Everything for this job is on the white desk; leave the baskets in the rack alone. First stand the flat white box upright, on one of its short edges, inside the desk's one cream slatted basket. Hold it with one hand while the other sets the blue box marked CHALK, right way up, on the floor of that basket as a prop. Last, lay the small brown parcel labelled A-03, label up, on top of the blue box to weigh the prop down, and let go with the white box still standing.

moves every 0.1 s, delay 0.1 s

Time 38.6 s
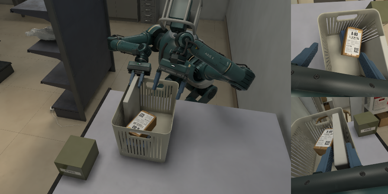C541 R485654447478535409403500524032e451653552 L518638411469584455418499557097e599632428

R503471518e498481510
R504466524e497478514
R504465527e497478516
R504467530
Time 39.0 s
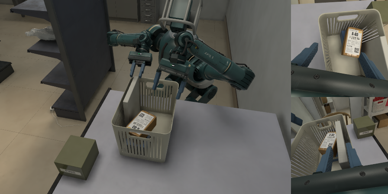C541 R486643454478535409403500524032e450646556 L518638411469584455417500556097e598632428

R503470531 L501500500
R501478527
R501484522 L500500500
R500492512
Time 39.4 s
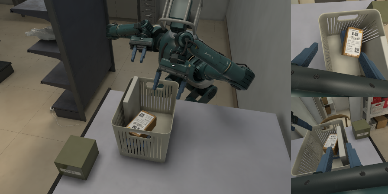C541 R488631466478535409403500524032e449639563 L518638411469584455417500556097e598632428

hold
hold
hold
hold
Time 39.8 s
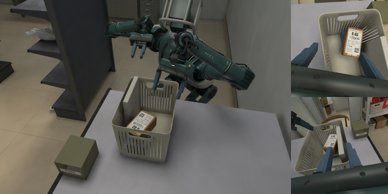C541 R488629469478535409403500524032e448638565 L518638411469584455417500556097e598632428

hold
hold
hold
hold
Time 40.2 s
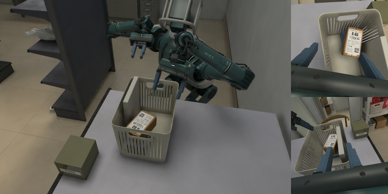C541 R488629469478535409403500524032e448638565 L518638411469584455417500556097e598632428

hold
hold
hold
hold
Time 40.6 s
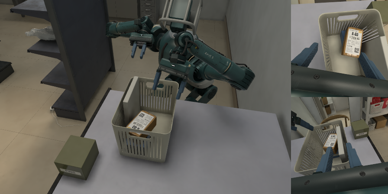C541 R488629469478535409403500524032e448638565 L518638411469584455417500556097e598632428

done
